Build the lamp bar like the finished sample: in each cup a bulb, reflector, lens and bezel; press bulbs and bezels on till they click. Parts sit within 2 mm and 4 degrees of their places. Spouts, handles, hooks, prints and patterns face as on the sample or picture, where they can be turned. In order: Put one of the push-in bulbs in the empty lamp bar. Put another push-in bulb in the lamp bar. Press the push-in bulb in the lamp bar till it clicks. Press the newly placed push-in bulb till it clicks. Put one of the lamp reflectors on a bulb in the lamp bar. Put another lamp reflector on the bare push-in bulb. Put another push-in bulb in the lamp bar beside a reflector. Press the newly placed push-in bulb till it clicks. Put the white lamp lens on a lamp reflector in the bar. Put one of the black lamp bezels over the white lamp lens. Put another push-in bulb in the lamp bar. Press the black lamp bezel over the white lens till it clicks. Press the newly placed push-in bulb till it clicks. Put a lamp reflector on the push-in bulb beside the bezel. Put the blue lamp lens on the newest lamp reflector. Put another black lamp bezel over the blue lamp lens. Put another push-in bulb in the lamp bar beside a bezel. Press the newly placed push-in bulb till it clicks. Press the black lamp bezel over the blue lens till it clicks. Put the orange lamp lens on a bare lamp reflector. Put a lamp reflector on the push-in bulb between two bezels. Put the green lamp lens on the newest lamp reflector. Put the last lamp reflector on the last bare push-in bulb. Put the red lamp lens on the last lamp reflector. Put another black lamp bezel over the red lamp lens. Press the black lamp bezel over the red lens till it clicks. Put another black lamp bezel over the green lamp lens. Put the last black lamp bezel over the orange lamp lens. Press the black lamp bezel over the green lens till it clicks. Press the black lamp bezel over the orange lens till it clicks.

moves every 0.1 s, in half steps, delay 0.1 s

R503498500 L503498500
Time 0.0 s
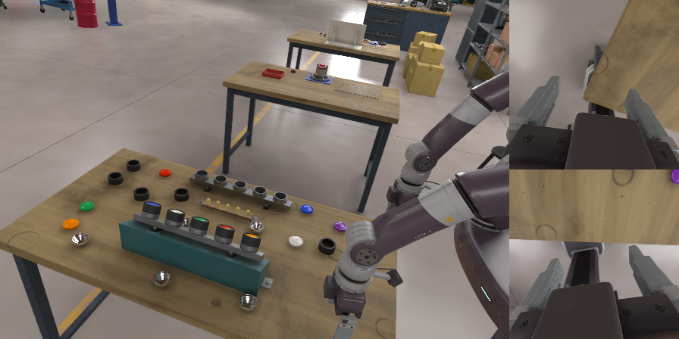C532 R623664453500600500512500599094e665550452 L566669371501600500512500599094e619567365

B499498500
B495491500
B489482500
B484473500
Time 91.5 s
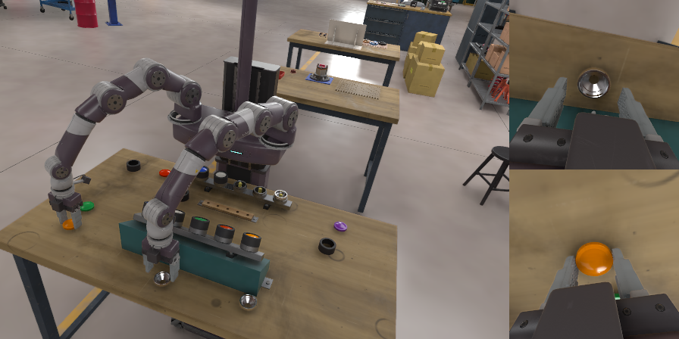C532 R365723495500600500406500534050e400615528 L457718439500600500406500534074e491615482

R503498503500500500490 L503522500
R503498500500500500490 L503510500
hold
L503498503
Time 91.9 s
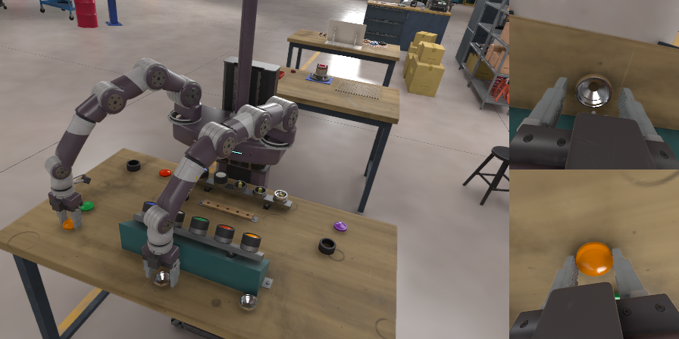C532 R365723495500600500406500534050e400615528 L457722439500600500406500534074e491620482

hold
hold
L501498501500500500460
L503498500500500500460
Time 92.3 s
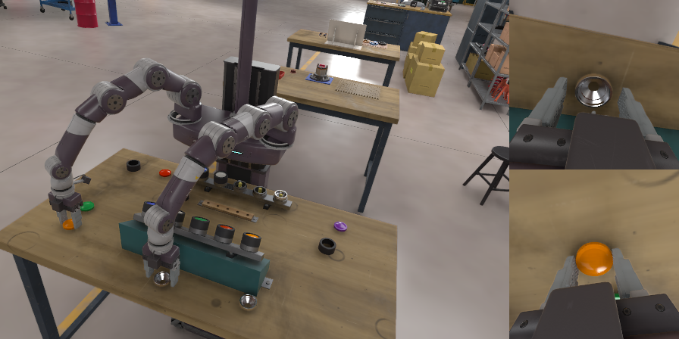C532 R365723495500600500406500534050e400615528 L457722439500600500406500534074e491620482

L504498501500500500460
L504498501500500500490
L503498503500500500490
L501498501500500500490
hold
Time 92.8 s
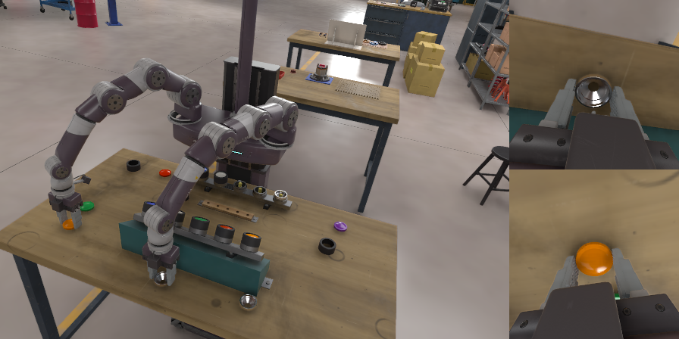C532 R365723495500600500406500534050e400615528 L457722439500600500406500534051e491621482

hold
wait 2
R503482503 L503482503
R503468503 L504462504
R503460503 L506432506
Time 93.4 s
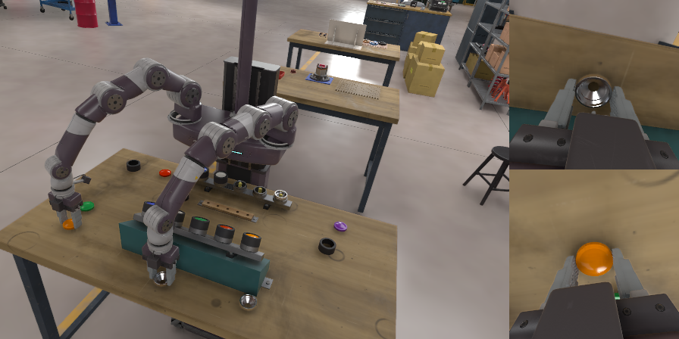C532 R365722495500600500406500534050e400614528 L457721439500600500406500534051e491620482

R503462503 L508408509
R503474503 L510388510
L511382511
R503498500 L511386511
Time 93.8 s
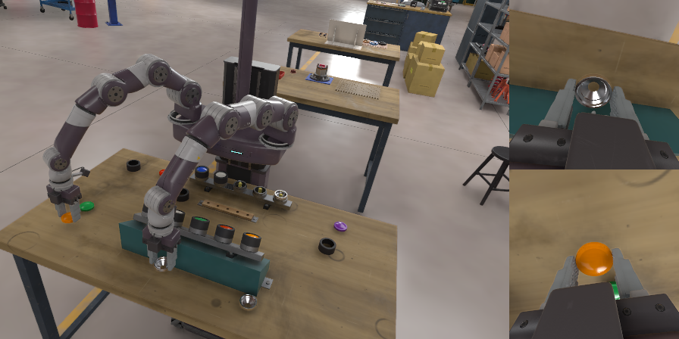C532 R365716495500600500406500534050e401608529 L458704440500600499406500534051e492603484

L510396510
L508420509
L507446507
L504474504
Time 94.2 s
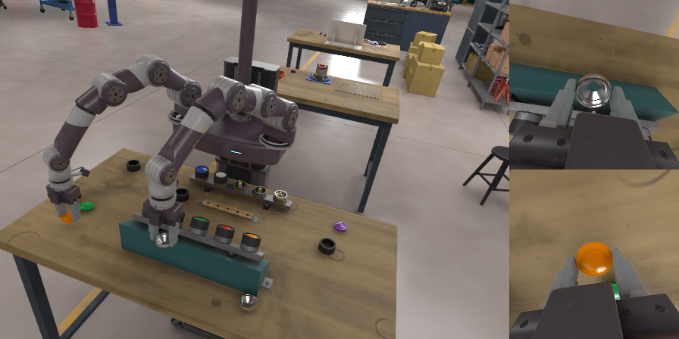C532 R365716495500600500406500534050e401608529 L459683442500600499406500534051e496587488

hold
hold
hold
B499500500
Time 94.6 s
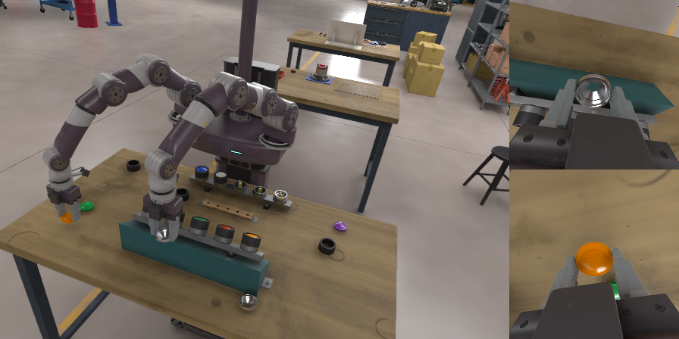C532 R365716495500600500406500534050e401608529 L459680442500600500406500534051e496586489

B493502500
B482504500
B469508500
B457511500
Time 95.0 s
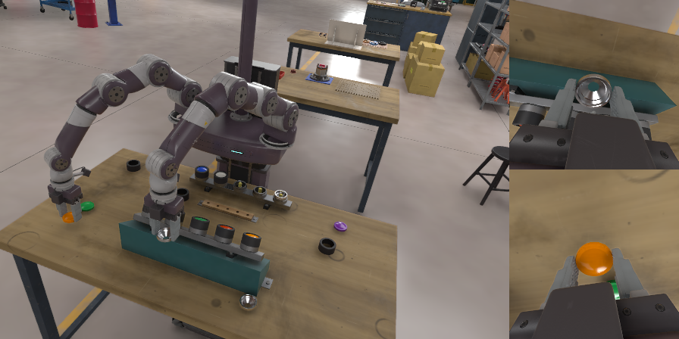C532 R366716497500600500406500534050e402608531 L460681444501600500406500534051e498585492

B448513500
B441514500
B438515500
B436516500
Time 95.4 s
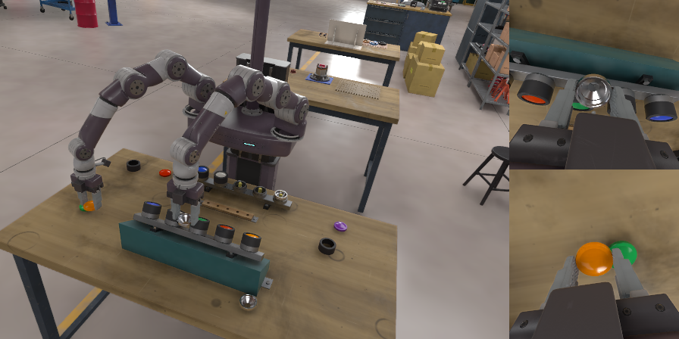C532 R378715515500600500406500534050e414608549 L473680463500600500406500534051e510585510

B439516500
B443514500
B450512499
B460510500
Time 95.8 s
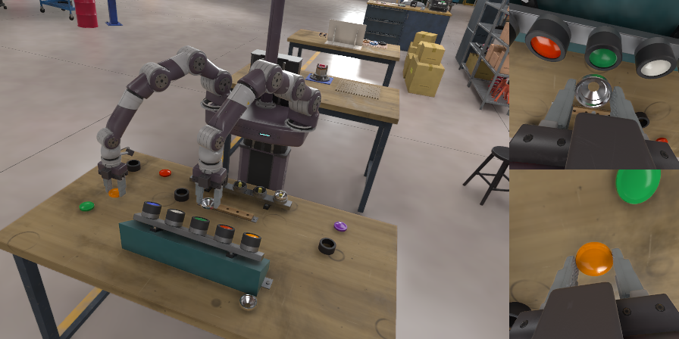C532 R393715537500600500406500534050e429608571 L488680485500600500406500534051e524586531

B473507500
B486504500
hold
hold
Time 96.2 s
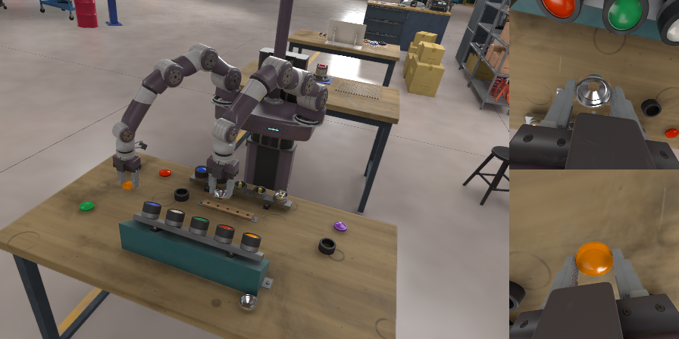C532 R401715548500600499406500534050e436609581 L495680496500600500406500534051e532586542

L501500499
hold
hold
hold
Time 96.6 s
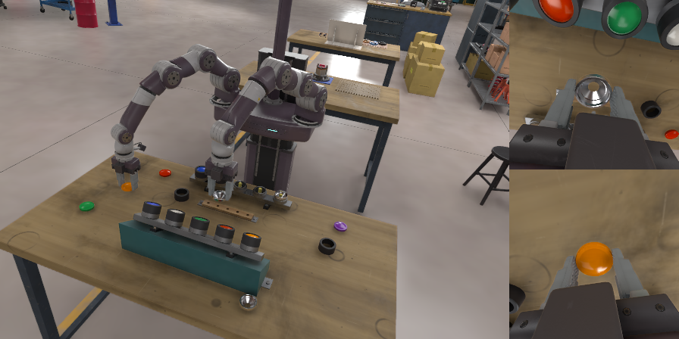C532 R400716547500600500406500534050e436608581 L495680494500600500406500534051e532586542

hold
hold
hold
hold
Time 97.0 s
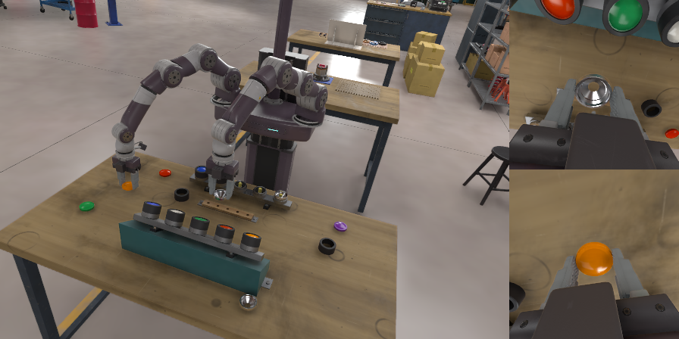C532 R400716547500600500406500534050e436608581 L495680495500600500406500534051e532586542

L507502516
L511508531
L517520557
L522530579
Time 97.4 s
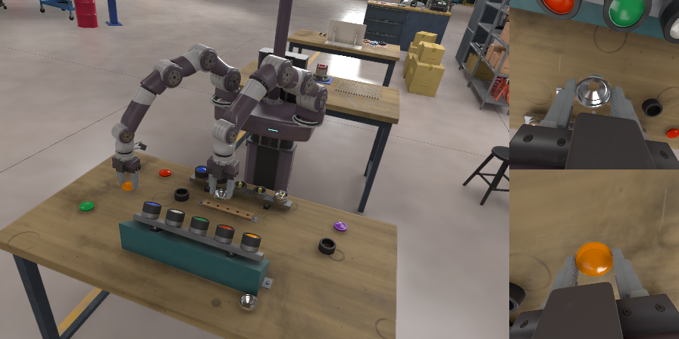C532 R400716547500600500406500534050e436608581 L496681498500600500406500534051e532584543

L525536596
L528538602
L531540605
L531540605
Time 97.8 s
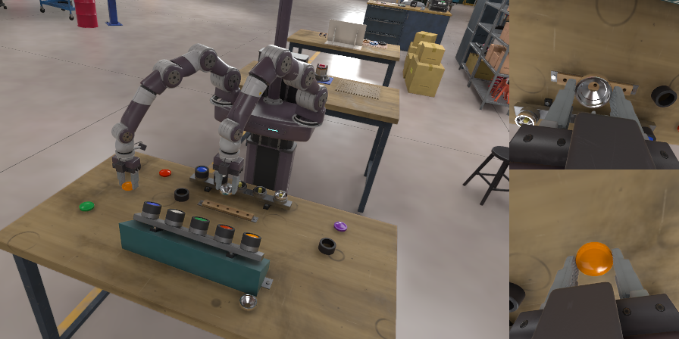C532 R400716548500600500406500534050e436608581 L500689516500600499406500534051e531578550

L529540606
L528540605
L528538599
L525534591
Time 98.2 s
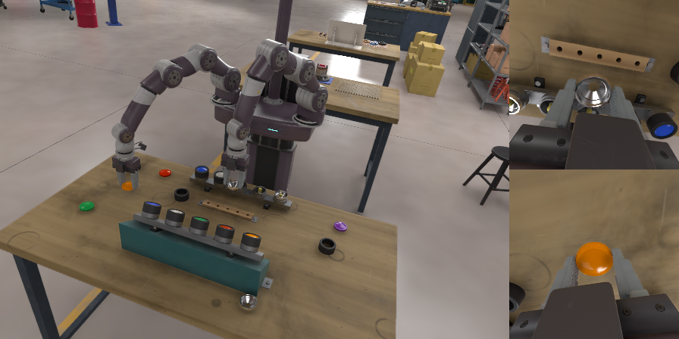C532 R400716547500600500406500534050e436608581 L506697538500600499406501534051e528576557

L518524567
L514516542
L508506520
hold
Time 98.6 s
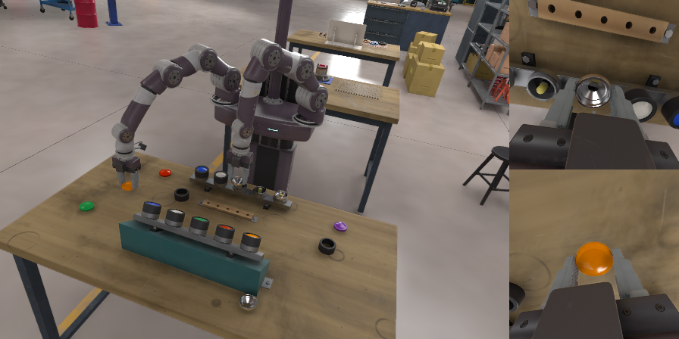C532 R400716548500600500406500534050e436608581 L509703552500600500406501534051e524578562

L501498501
hold
R504496501 L503498503
R516496501 L506500511
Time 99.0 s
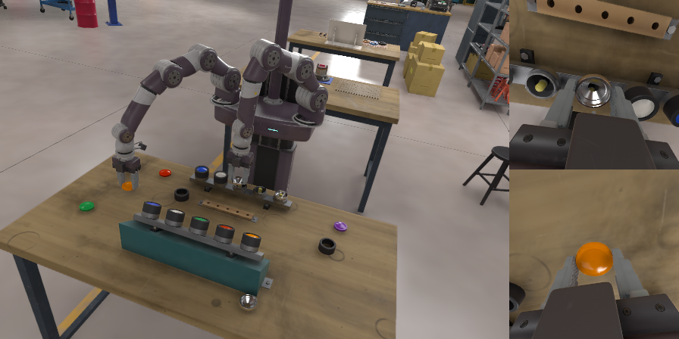C532 R400716547500600500406500534050e436608581 L510703553500600500406500534051e524578563

R533494499 L510504521
R558492499 L514508528500500503500
R578490496 L515514533
R589490496 L511520523
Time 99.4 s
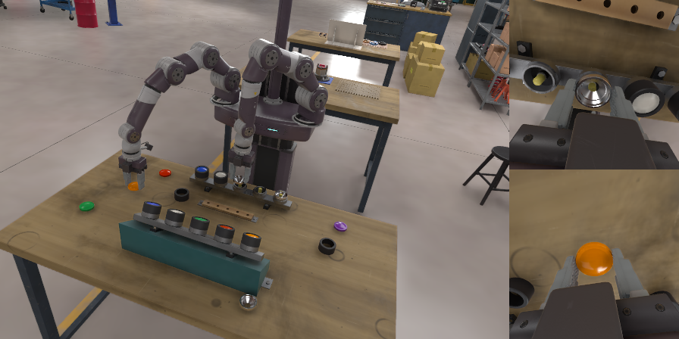C532 R408715547500600500406500534050e439605580 L511705557500600500406500534051e523578564

R593490495 L507524510
R593490495 L501522501
R593490495 L501520501
R595488493 L501512501
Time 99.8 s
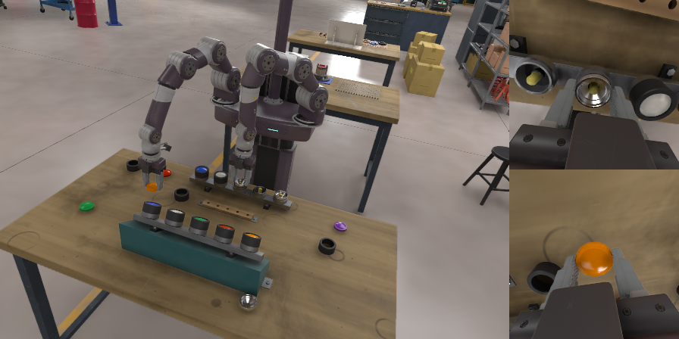C532 R427713546499600500406500534050e449598578 L512709559500600500406500534051e520582564

R596488495 L503506500500500500510
R595490496 L503506500
R592490493 L503504500
R592490493 L501488501
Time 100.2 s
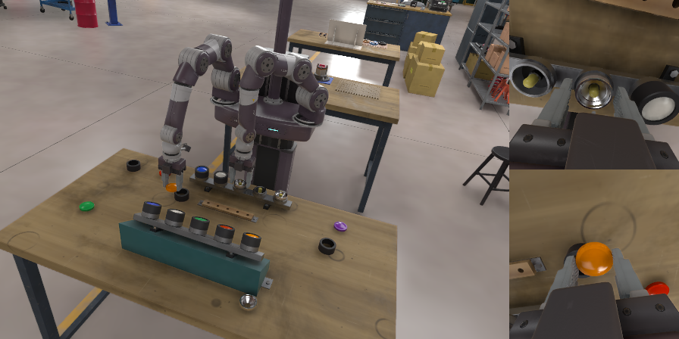C532 R446711544499600499406500534050e460593576 L512711559500600500406500534061e519584564

R595490493 L506474500
R595490496501500499500 L527468487
R595488496 L552470473
R595490493 L576476461
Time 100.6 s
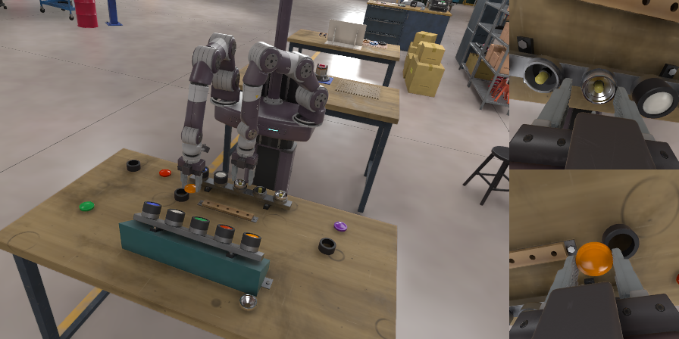C532 R465710543499600500406499534050e472590574 L515706557500600500406500534061e522580564

R596490492 L593484452
R595490493 L601488448
R595490493 L602488447
R593490495 L603488448
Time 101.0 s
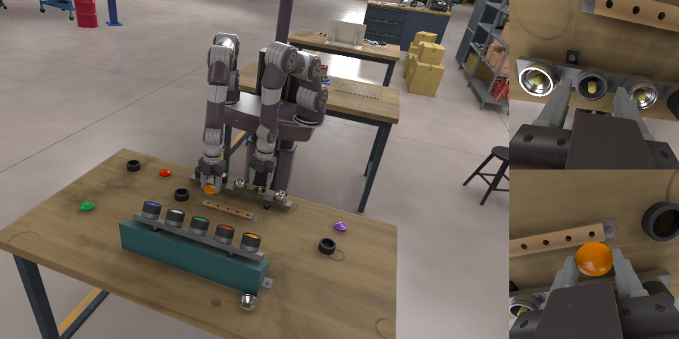C532 R485708541499600500406499534050e485588573 L534703548499600501406499534061e535576553

R593490495 L603488448
R593490495 L602488447
R592490493 L601488445
R592490493 L602486444
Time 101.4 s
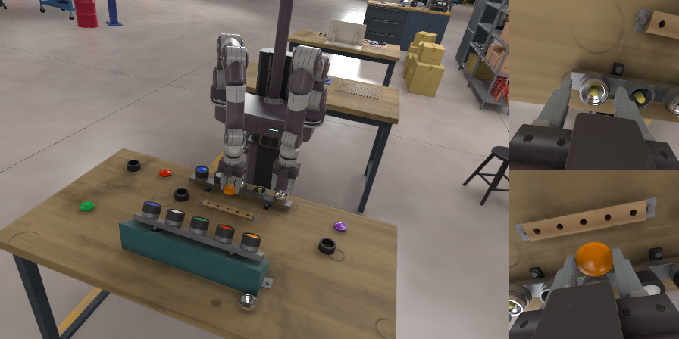C532 R504706540499600500406499534050e497587574 L555702538498600500406498534061e555575543

R592490493 L601484442
R593490495 L601484442
R592492493 L599486444
R592494493e548518509 L595486448500500497500e566522584
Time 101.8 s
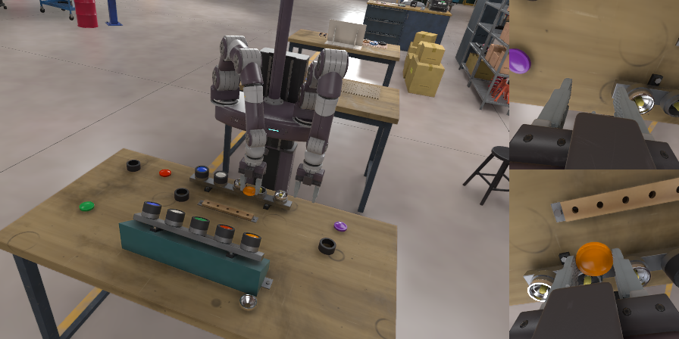C532 R523704539499600500406499534050e508588574 L576700527499600500406499534061e574573535

R592494496 L586484448
R589496499 L567482468
R583490496 L550480479
R565496497 L524494490
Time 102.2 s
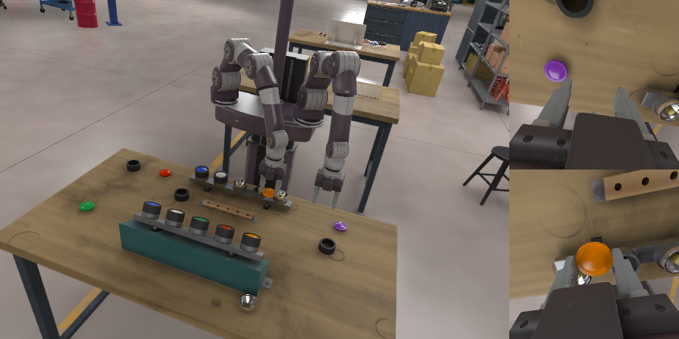C532 R542703537499600500406499534050e518592576 L591698518499600500406499534061e585575543

R542498494
R518500496 L499500499
R506498500
hold
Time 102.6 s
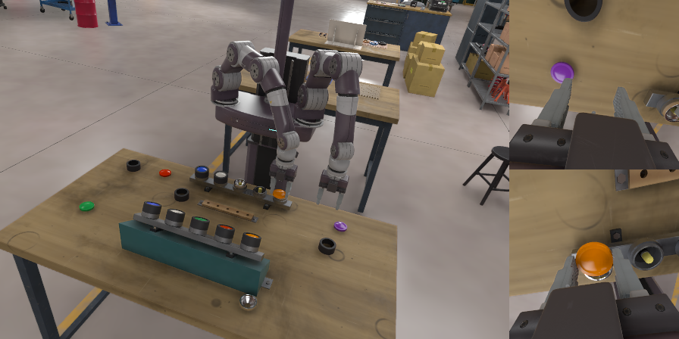C532 R550703536500600500406500534050e523594576 L593698517499600500406499535061e587576545

hold
hold
hold
R496500501 L497500503
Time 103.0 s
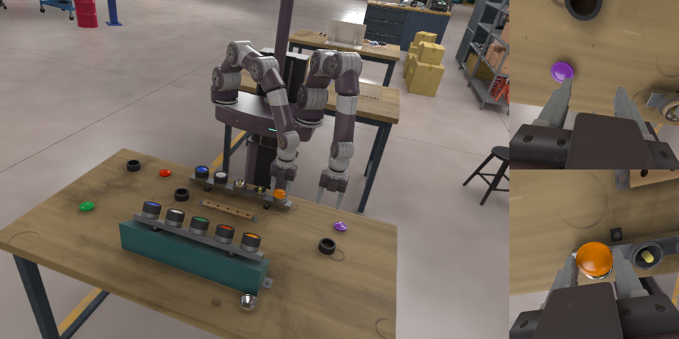C532 R550703536500600500406500534050e524594576 L593698517500600500406500534061e587576545

R494500503 L496498504
L496498504
hold
hold
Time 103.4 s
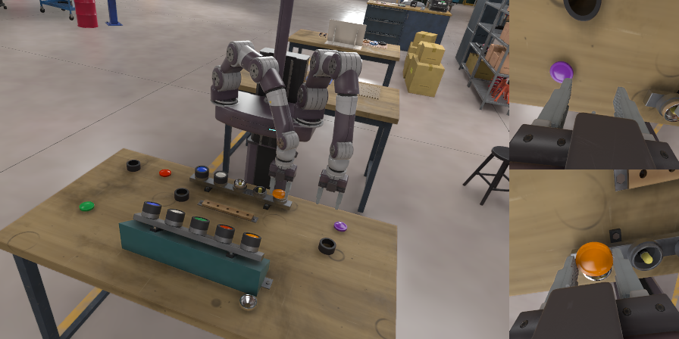C532 R549703536500600500406500534050e523594576 L593698518500600500406500534061e587576545

hold
R503500511
R507500524500502500500
R511502534
R514504537500500500500
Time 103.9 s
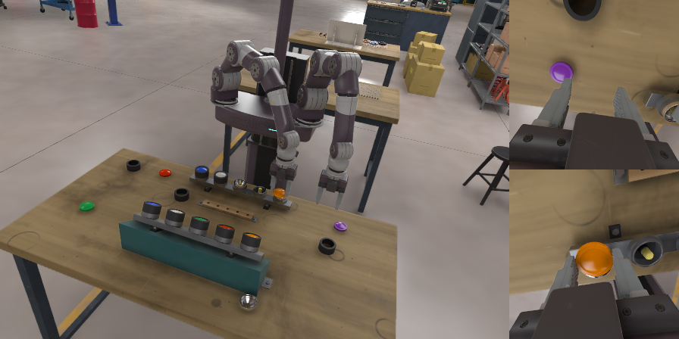C532 R550704539500600500406500535050e524594577 L593698517500600500406500534061e587576545

R511510531
R506514520 L497498500500500500513
R503514508 L489496494
R500512503 L477492486
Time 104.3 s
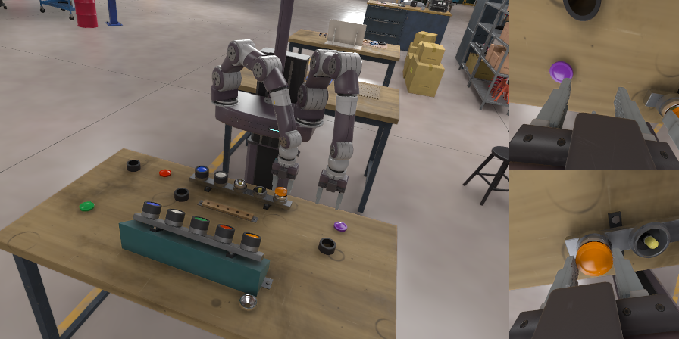C532 R553706544500600500406500534050e526594579 L592698517500600500406499534073e587576545

R499508501 L459486470
R499504501500500500511 L442480456
R500502503 L429478446
R499498504 L422476439499500501500
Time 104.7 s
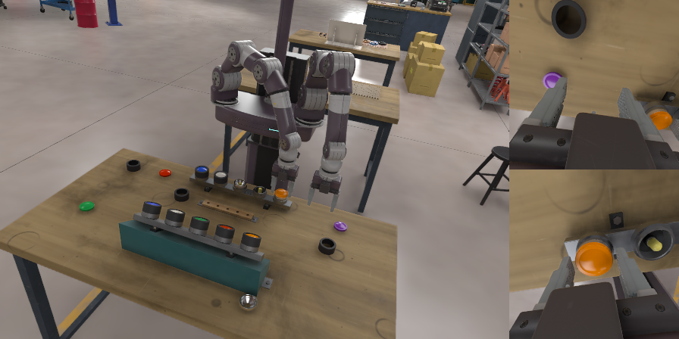C532 R553708544500600500406500534061e527596579 L583695510500600500406500534074e581576543

R497486503 L420476436
R494474503 L417474436
R472470508 L418474438
R445474515 L418476438
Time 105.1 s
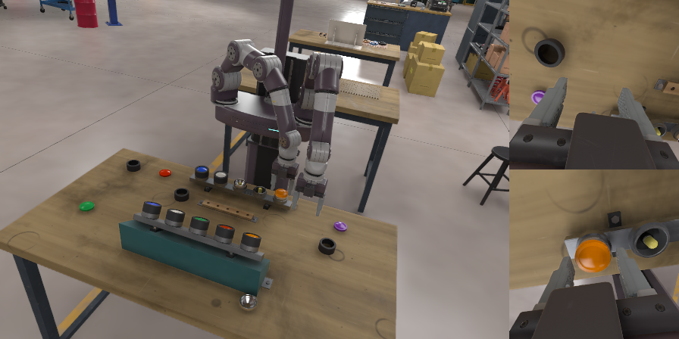C532 R552705544500600500406500534061e526594579 L567691496500600500406500534074e572578539

R415482520 L418476438
R394492524500500500513 L418474438
R385498527 L425476442
R384500528 L434480447
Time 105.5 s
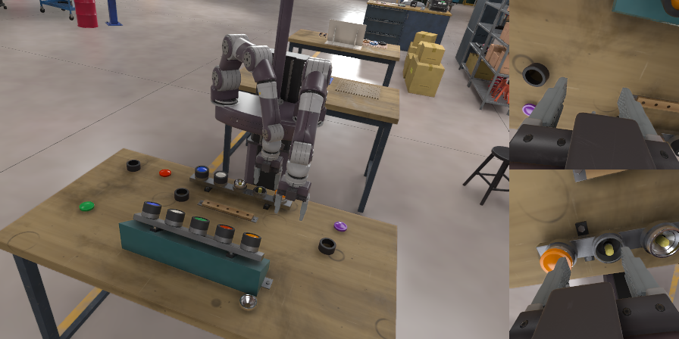C532 R534702548501600500406500534074e517586581 L551686482500600500406500534074e563582535

R385500527 L452486463
R385500527 L470490479
R384500528 L486492491
R384500528
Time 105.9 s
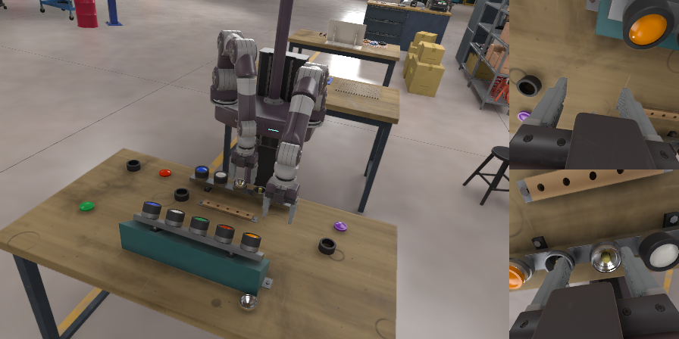C532 R510702553501600500406501534074e503582582 L542684475500600500406500534074e558588531

R385500529
R384502528
R384502525
R385504527
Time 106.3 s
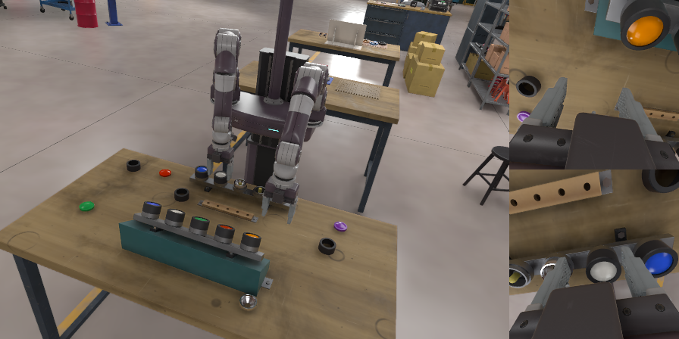C532 R487703558501600500406501534074e489580583 L542683475500600500406500534074e557588531

R384506528
R384508528
R385510527e426514520 Le499500499
R387512525
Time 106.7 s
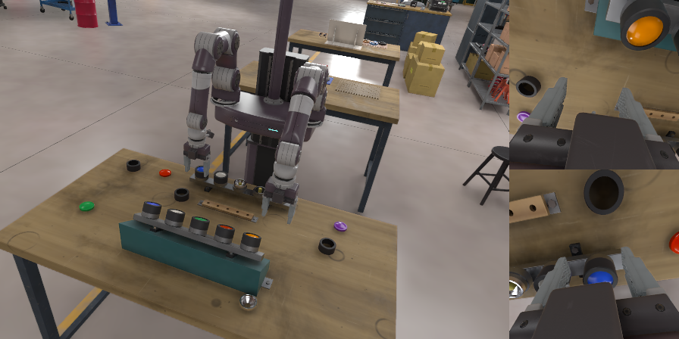C532 R463704563501600500406501534074e472580585 L542683475500600500406500534074e557588531

R385514527
R384514525
R384514525500500503500
R385514524
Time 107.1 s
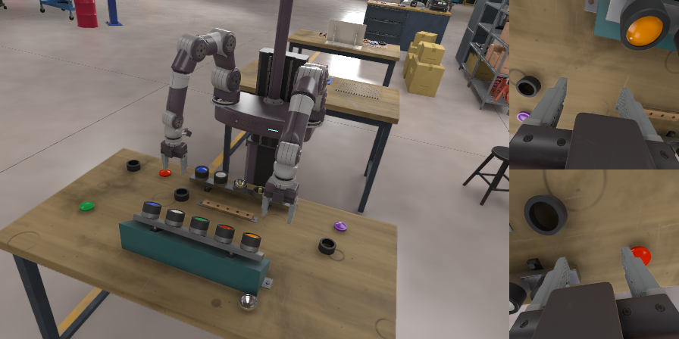C532 R439707568501600500406501534074e457585589 L542683475500600500406500534074e557587531

R385514527
R385514527
R385514527
R387516525
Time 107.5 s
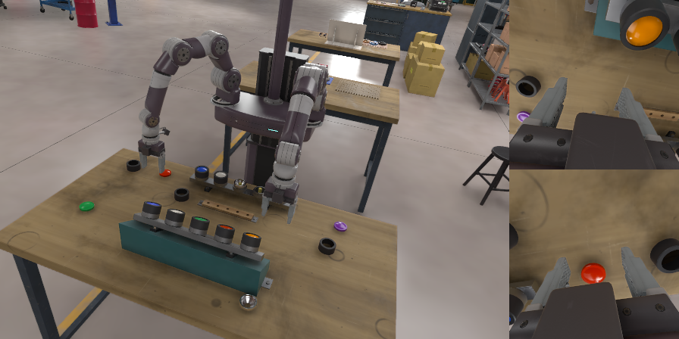C532 R416711573501600500406501534074e443590593 L541683475500600500406500534074e557587531

R391514524
R400512521
R426508517
R453506513
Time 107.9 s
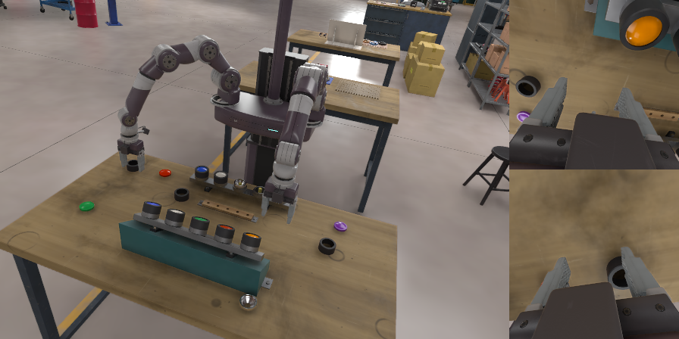C532 R394714578501600500406501534074e431599598 L541683475500600500406500534074e557587531

R479502507
R493498501
hold
R501496501499500501500
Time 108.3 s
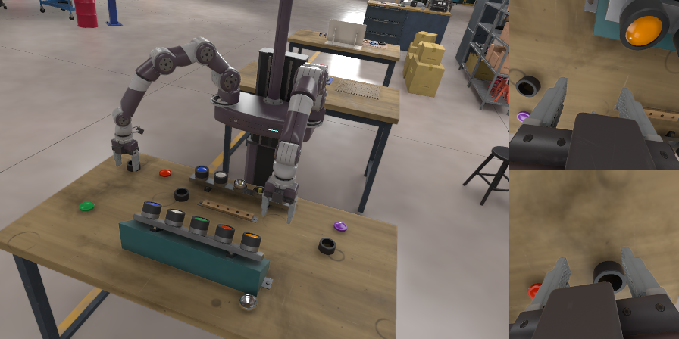C532 R390714579500600500406500534074e428602599 L541683475500600500406500534074e557587531

R501498501
hold
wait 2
R504496501 L504500501
R506496500 L506500500
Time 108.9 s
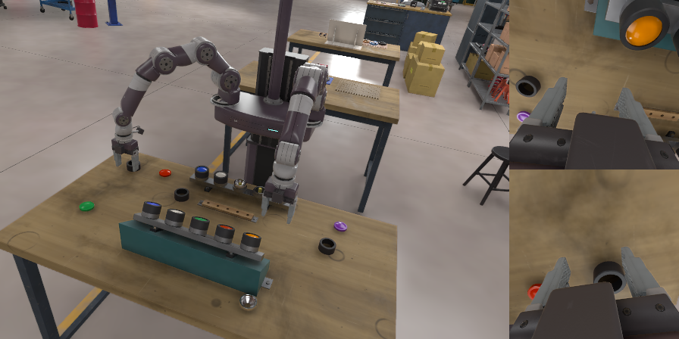C532 R390714579500600500406500534074e428602599 L541683475500600500406500534074e557587531

hold
hold
hold
hold
B506500500
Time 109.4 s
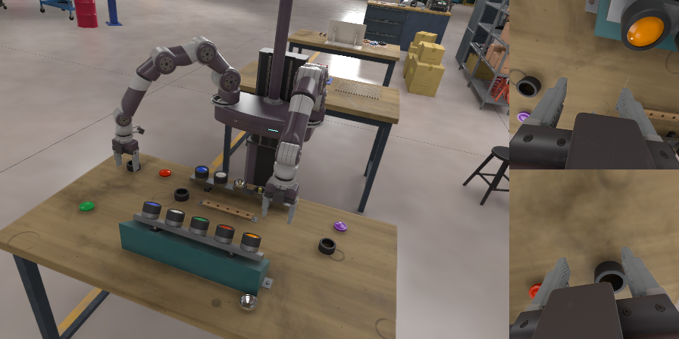C532 R390714579500600500406500534074e429601599 L542684475500600500406500534074e558588531

B515500500
B527500500
B537500500
L500502494 B547500500
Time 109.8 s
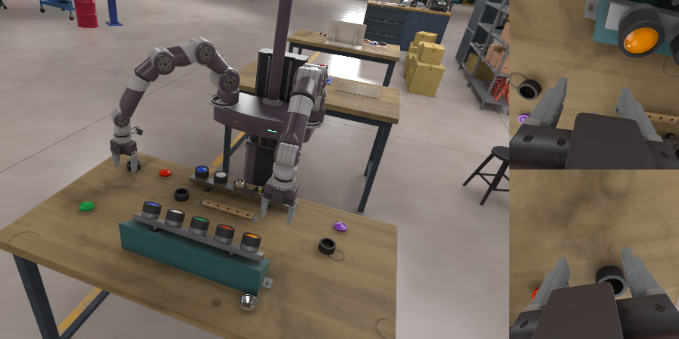C532 R389714574500600499406500534074e427602593 L540683471500600500406500534074e556588526

B553500500
B558499500
B560499500
B560500500
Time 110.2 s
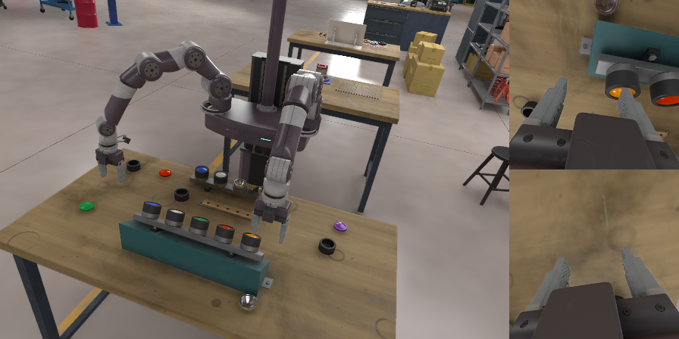C532 R381714553500600500406500534074e419602573 L532684450500600500406500534074e548588506

B558500500
B554500500
B546500500
B538500500
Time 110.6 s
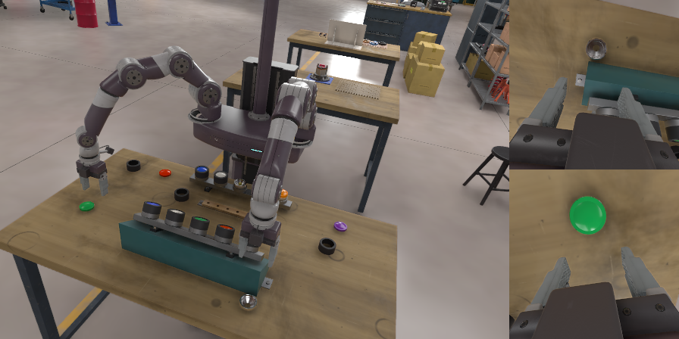C532 R372714530500600500406500534074e411601551 L524684427500600500406500534074e540587483

B528500500
B517500500
hold
hold
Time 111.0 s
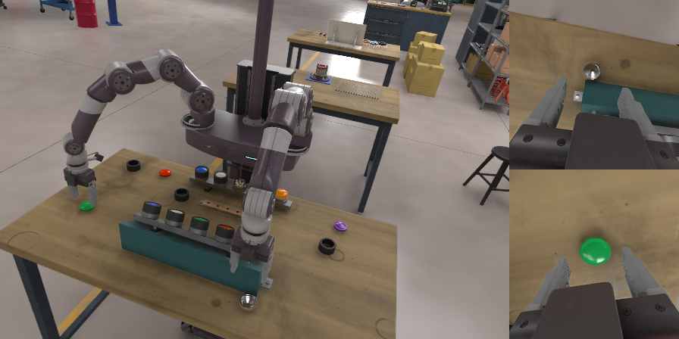C532 R368714519500600500406500534074e406601539 L519684415500600500406500534074e536587472

hold
hold
hold
R501510501 L501512499500502500500
